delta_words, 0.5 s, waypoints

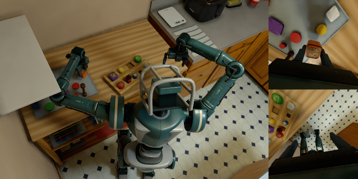R 342 1007 817, 0 100 1, 100 0 0, 110. L -240 1207 856, 0 100 1, 53 -1 84, 47. Base. Camera 1299, 8 85 52, 100 -10 0

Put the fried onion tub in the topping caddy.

R right 0 L right 177 up 14 away 70 cw 8 close 10 B500500500
